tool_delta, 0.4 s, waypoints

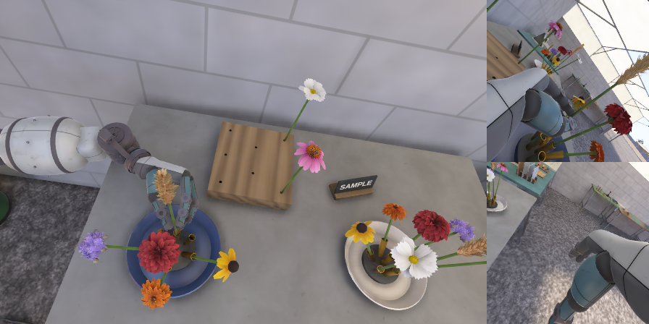R -148 297 -277, 0 100 0, 95 0 -31, 119, tips 21 -14 152, 30 130 154, 6 130 155. L -68 580 196, 21 6 -98, -98 8 -21, 2, tips 22 -46 154, 30 -69 155, 5 -68 156. Base. Camera 1567, 12 85 52, 99 -14 0

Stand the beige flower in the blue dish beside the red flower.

R500500500 L499497472502500499506t500504500i500497500m500496500 B500500500
